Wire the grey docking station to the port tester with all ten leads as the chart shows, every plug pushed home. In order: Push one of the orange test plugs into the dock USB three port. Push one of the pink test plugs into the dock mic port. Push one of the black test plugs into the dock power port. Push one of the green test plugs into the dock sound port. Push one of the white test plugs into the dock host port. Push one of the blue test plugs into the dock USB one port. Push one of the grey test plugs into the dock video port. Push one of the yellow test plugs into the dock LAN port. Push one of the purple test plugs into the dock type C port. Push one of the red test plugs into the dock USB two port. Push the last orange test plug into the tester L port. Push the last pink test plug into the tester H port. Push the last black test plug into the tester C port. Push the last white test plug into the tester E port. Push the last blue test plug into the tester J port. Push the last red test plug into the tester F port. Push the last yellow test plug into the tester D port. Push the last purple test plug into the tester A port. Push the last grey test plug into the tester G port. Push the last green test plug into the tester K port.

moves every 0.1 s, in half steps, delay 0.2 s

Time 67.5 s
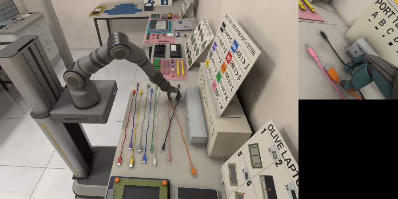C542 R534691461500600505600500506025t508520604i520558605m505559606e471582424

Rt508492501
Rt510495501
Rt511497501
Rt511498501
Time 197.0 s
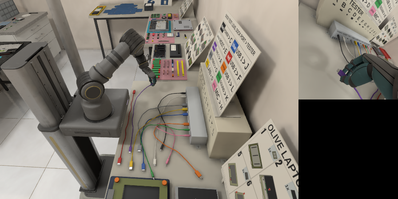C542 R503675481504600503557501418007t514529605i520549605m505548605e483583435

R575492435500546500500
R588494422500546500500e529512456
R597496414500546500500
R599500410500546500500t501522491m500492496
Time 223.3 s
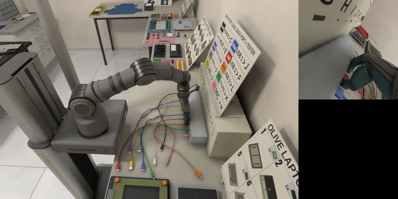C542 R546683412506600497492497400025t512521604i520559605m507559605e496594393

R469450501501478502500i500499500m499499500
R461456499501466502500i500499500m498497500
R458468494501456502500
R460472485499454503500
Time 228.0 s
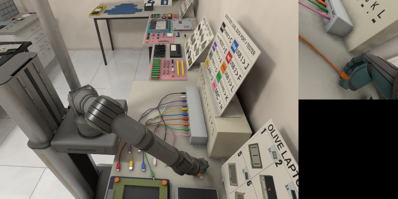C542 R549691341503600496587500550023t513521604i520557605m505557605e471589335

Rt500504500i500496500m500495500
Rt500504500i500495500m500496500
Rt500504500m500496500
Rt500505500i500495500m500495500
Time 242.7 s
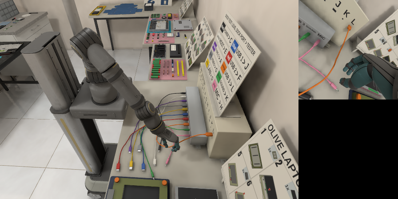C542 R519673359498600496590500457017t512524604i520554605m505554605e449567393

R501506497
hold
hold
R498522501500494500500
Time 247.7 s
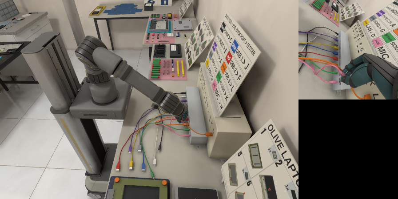C542 R535656387504600497563500578005t513530604i520548605m505547605e455571390

R543500560500456500500
R543502560500456500500
R541504557500456500500
R541504552500456500500
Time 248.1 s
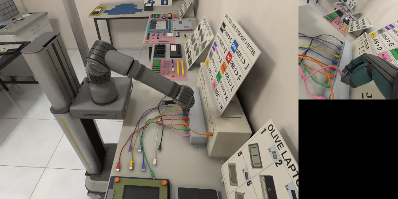C542 R542654397505600498539500592005t513530604i520548605m505547605e463575390

R544510543500464500500
R548516534500474500500
R553524520
R551528510
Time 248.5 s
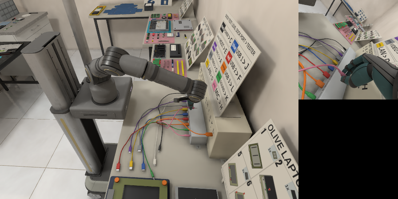C542 R549655407505600499514500599005t513530604i520548605m505547605e474582391

R537522502
hold
hold
hold
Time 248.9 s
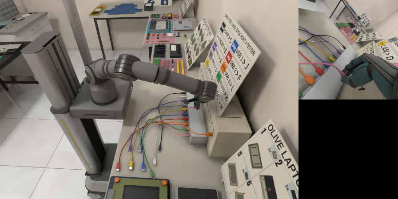C542 R558660409504600499508500600005t513530604i520548605m505547605e483590393

hold
hold
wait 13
R506500501500496500500
R511500502500494500500
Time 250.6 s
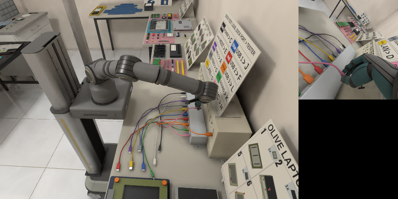C542 R558660409505600499509500600005t513530604i520548605m505547605e483590393

R515502502500494500500
R517500501
R518500498499498498500
R519500497499498498500
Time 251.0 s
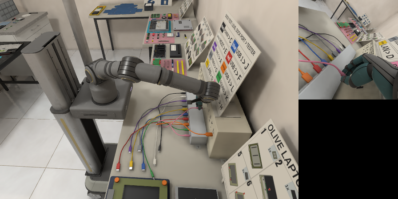C542 R560660410505600500505500600005t513530604i520548605m505547605e485593394

R514502496
R509502499501498497500
hold
Rt501518493i498490496m499490495
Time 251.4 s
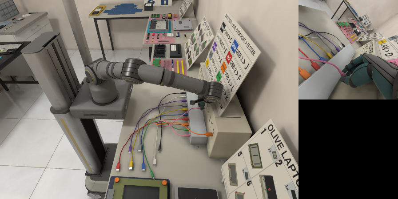C542 R563660409505600499504500600005t513530604i520548605m506547605e487595395

hold
Rt501521491i498489495m499489494
R508498497t502526488i498486494m499486493
R511498498t502527487m499486492
R514498496499498498500i497486494
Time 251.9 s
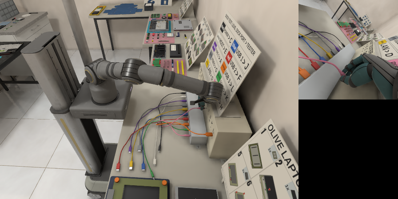C542 R563660409506600500504500600004t514530604i520548605m505547605e487595395

R514500496499496498500
R515500493500496496500
R517500494500496496500
R519500493500498496500t500526487i497484493m503486492
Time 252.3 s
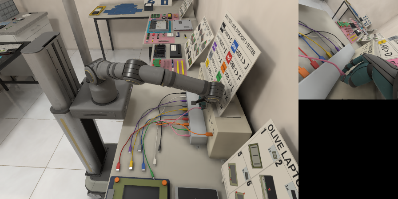C542 R564660409506600500502500600004t514531604i520548605m501546605e488596396

R520502494
R520502494t497525488
R518502495t495525488m498486493
hold
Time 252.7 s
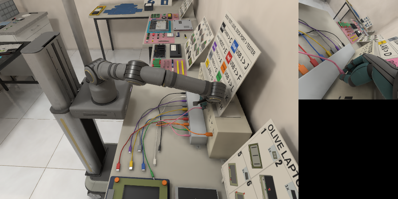C542 R565660409508600500500500600003t518532604i519548606m506547605e490598397

hold
Rt500526487i498485493m499486492
hold
hold
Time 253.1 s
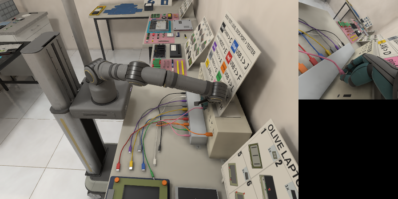C542 R566660409508600500500500600004t516531604i519548606m504547606e491600398

R504500500499506503500
R501500502500512507500t498521491i498489496m496488494
R499500503t499507498i499496499m498496499
Rt500499500i500501500m501500500
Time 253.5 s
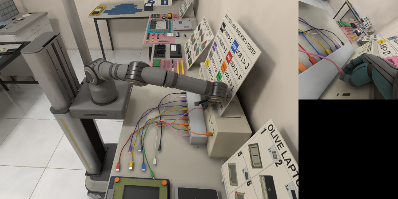C542 R567660409508600500501500600004t518531604i520548605m508547605e491600398

Ri500501500m502501500
Rt501499499i500502499m501502499
Rt500499499i500503499m500502499
Rt499496500i500506500m500506499
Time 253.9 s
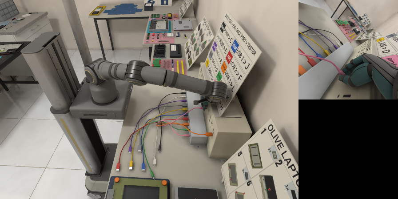C542 R566660409506600499505500600007t518529604i520549606m508548606e490598398

Rt497495501i500504501m499506500
R500498500t496496500m498504500
R491478501499504503500t497499500
R479456501501508502500t498500500m498500500
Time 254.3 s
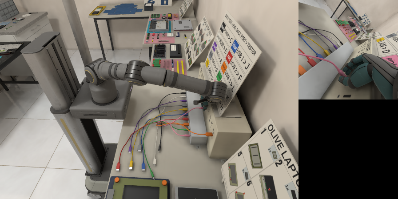C542 R566660409506600499505500600016t517525604i520554605m508553605e490598397

R463446502501520502500
R449452502501534502500t499500500
R438466497501544502500
R435478487500546500500
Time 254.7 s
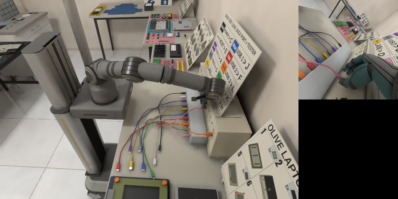C542 R564654409506600499510500600018t514524604i520554606m506555605e486592396

R437490476500546500500
R442500468501546502500
R445506462501548502500
R444510457501548502500
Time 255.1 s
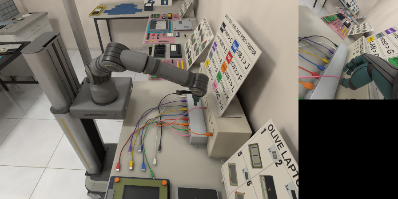C542 R553650408506600498535500594018t513524604i520554606m506555605e471577393

R443510456500548500500
R443510456500546500500
R443510456500546500500
R443512456501546502500
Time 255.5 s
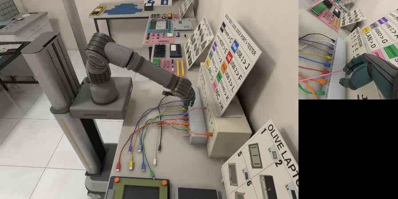C542 R543651401504600497561500580018t513524604i520554606m506555605e460569394

R446512456501548502500
R450514459500548500500
R453516464500548500500
R457518466500546500500
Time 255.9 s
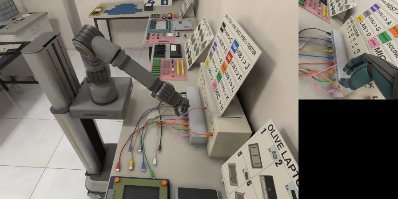C542 R533653393503600496580500560018t513524604i520554606m506555605e451564398

R461520468501546502500
R462524470500546500500
R455538463498548501500
R444556457498548501500
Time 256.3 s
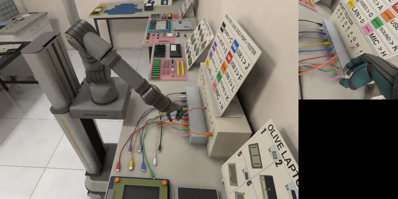C542 R526656387502600496594499535018t513524604i520554606m506555605e445561401

R438576452500546500500
R439590453500546500500
R452594462500542500500
R464584473499536503500
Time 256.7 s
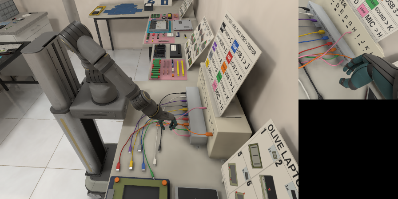C542 R517665380501600495600499507018t513524604i520554606m506555605e440562398

R480556484498524501500
hold
hold
hold
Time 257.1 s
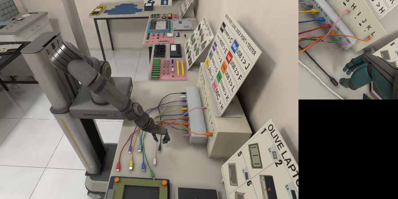C542 R509679374499600495599500485018t513524604i520554606m506555605e433573385

hold
R502522499
R500544500
R500562500
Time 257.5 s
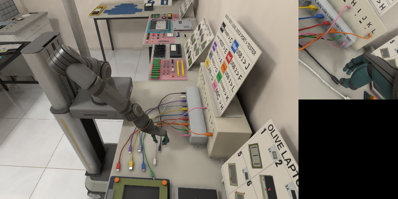C542 R509680374500600494599500483018t513524604i520554606m506555605e432574384

R501560502501502502500
R501542502
hold
R500506500500500500500
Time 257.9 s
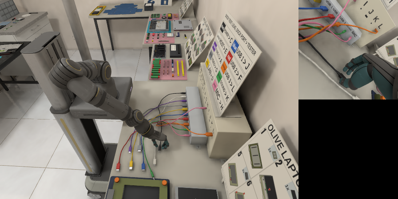C542 R509690374499600495598500483018t513524604i520554606m506555605e431583378

Rt500502500i500496500m500497500
Rt500504500i500494500m500495500
Ri500493499m500495500
Rt500504500i499492499m500495500
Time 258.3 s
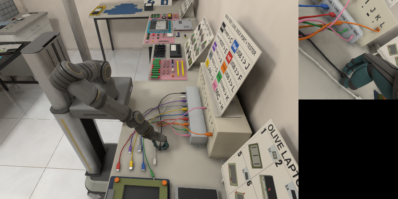C542 R509691374499600495598500483016t513525604i520553606m506553605e431585377

Rt500504500i499493499m500495500
Rt500499500i499499500m500495500
Rt500504499i499497499m500498499
Rt501512496i499494497m499496497
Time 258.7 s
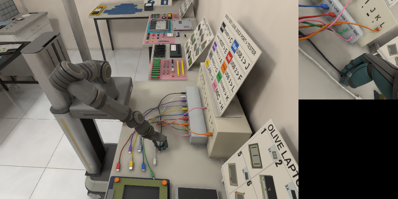C542 R509691374499600495598500483008t513527605i520548606m506548606e431585377

Rt502519493i498491496m499494496
Rt502519493m499493496
Ri498491497m499492496
hold
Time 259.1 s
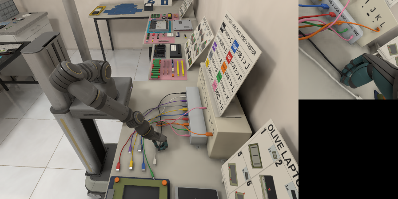C542 R509691374499600495598500483006t513529604i520547605m505547605e431586377

hold
R489478502500490500500
R481454507500480500500
R472432516500472500500
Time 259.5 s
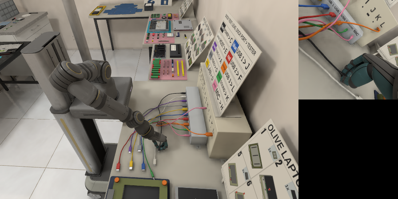C542 R509691374499600495599500483006t513529604i520547605m504547605e431585377

R472430523500470500500
R476442525500466500500
R482458524500460500500
R487466525501454502500
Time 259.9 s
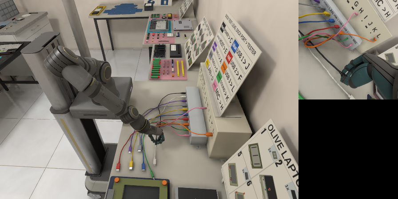C542 R504680377500600495600499498006t513529604i520547606m504547605e429575384

R488468526501452502500
R489468531501452502500
R487468535500454500500
R487466535500454500500
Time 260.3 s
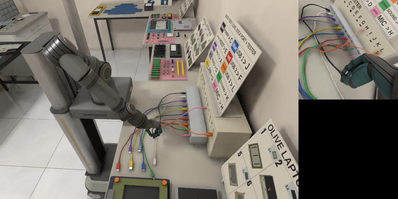C542 R502674381501600495597500525006t513529604i520547606m504547605e428569390

R487466535500454500500e503480527
R489468535501454502500t501517494i498490496
R490468537501454502500
R494468539501454502500
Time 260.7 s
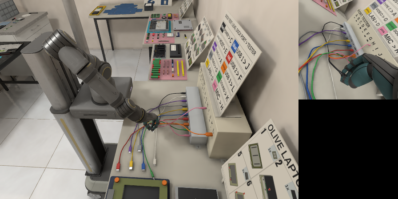C542 R499668387503600495586500551006t513529604i520547606m504547605e427566395

R498470542500454500500
R503470546502454499500
R506472551502452499500
R519470571501458502500
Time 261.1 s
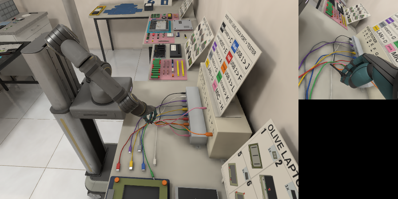C542 R498663394504600496569500572006t513529604i520547605m504547605e429563398

R535468592501464502500
R551472610501470502500
R563478614502474499500
R569482615502476499500
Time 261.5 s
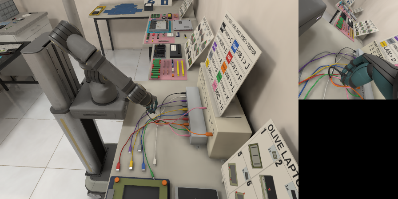C542 R502658407504600497550500587006t513529604i520547605m504547605e432561401

R572484616502476499500
R578486614500476500500
R581488612500474500500
R590490604502476499500
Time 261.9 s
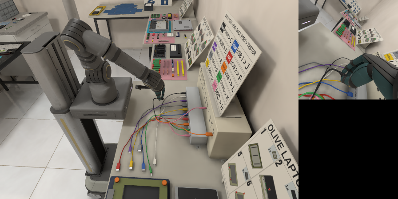C542 R514655427504600498536500593006t512529604i520547605m504547605e441560402

R599494596502478499500
R609498585502482499500
R615504576502482499500
R619508567501482497500t501518493m501493497
